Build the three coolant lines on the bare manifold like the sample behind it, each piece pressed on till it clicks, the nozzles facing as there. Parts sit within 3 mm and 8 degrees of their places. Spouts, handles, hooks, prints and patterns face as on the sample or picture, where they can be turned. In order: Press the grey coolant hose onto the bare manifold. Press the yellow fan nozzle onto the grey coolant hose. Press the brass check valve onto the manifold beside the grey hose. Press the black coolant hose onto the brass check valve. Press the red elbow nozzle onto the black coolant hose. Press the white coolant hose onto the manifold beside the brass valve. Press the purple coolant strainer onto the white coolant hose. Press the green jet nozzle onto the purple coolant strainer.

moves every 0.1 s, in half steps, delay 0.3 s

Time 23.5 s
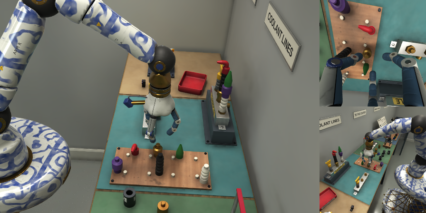C537 R506664438500600500540500592054t500464646i530517646m469518647e435564446

hold
R500502503
hold
R500500500
hold
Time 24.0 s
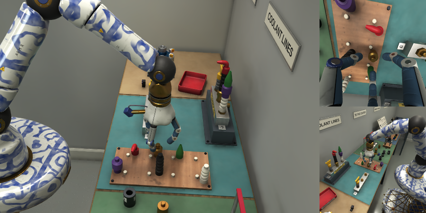C537 R506667436500600500540500592054t500464646i530517646m469518647e436564446

hold
R500514500t500502500i499499500m502498500
R503530500t500508500i494496500m507496500
R503538500t500511500i491495500m510494500
R502536499t500511500i490495500m510494500
R499526498t500502499i497498499m504498498
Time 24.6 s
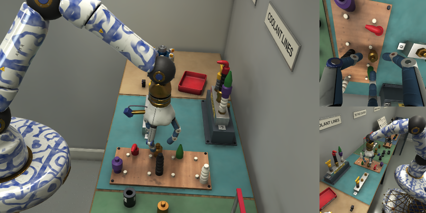C537 R506669436500600500540500592053t500466646i530517646m470517647e437566446

R500514500t500512495i485491493m516491492
Rt500503500i498499500m502499500
Rt500506498i492496497m508496497
R499500498t500516493i479488489m520488489
Rt500524486i469482478m530482477
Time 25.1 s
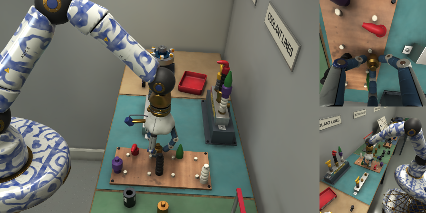C537 R507676436500600500540500592026t500479645i519511645m483510644e440568447

R500498500t500521488i473484481m527484481
R500484503t500519490i475486484m525486484
R499466508t500518491i477487485m523487485
R495448531t500517491
R493436560i477487486e462484516
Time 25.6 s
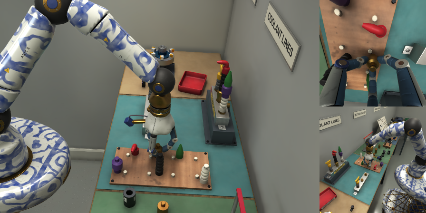C537 R506676436500600500540500592023t500480645i518510645m484509644e439567447

R489440593i478487486m522488486e457490527
R485450614t500517492e462496533
R483460625e469502535
R483466625e476508538
R484474619e482514536
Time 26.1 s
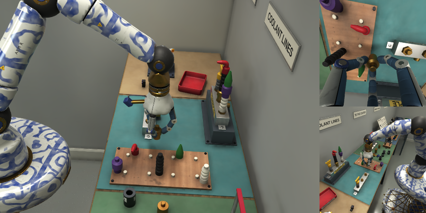C537 R504662451500600500540500592023t500480645i518510645m484509644e430564451

R486480605e488516534
R490488580
R493498550t500516492i479488487m521489487
R497504522
R499506506
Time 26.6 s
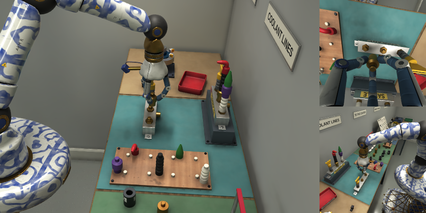C537 R500655482500600499540501592023t500480645i518510645m484509644e426567460

hold
R500502497
hold
hold
hold
